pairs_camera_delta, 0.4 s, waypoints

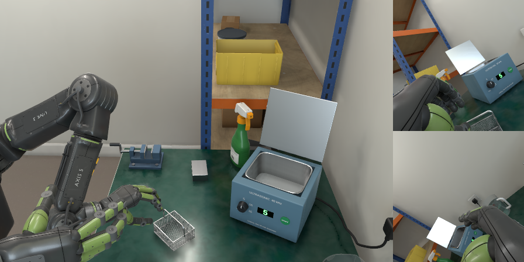R -171 106 575, 27 -51 82, 96 20 -19, 96, tips 15 -12 123, 21 106 124, 4 106 125, -13 107 122, -28 104 102. L -110 207 941, 64 44 63, -55 84 -3, 25, tips 15 -27 124, 21 -66 125, 4 -67 125, -12 -67 122, -28 -69 109. Camera 792, 0 -84 -54

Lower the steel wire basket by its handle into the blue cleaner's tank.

R: position x=+0 y=+0 z=+0 rotation rx=-0.1 ry=+0.0 rz=-0.1 | L: position x=-6 y=+8 z=+0 rotation rx=+1.1 ry=+0.2 rz=-0.4 grip=+1 thumb thumb_x=+0 thumb_y=+0 thumb_z=+0 middle middle_x=+0 middle_y=+1 middle_z=+0 ring ring_x=+0 ring_y=+0 ring_z=+0 little little_x=+0 little_y=+0 little_z=+0
